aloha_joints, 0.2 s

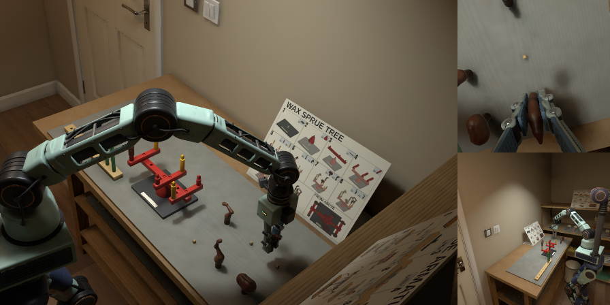R joints 26 53 0 70 -1 56 -124, 594 -270 88, 1 -1 -100, 99 15 1, 18. Torso joints 370. Base. Camera -68 -945 1164, 45 63 -63, 85 -53 8
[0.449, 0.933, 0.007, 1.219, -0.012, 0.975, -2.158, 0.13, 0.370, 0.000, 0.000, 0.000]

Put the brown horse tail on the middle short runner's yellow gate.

[0.389, 0.830, 0.011, 1.367, -0.018, 0.938, -2.091, 0.00, 0.370, 0.000, 0.000, 0.000]
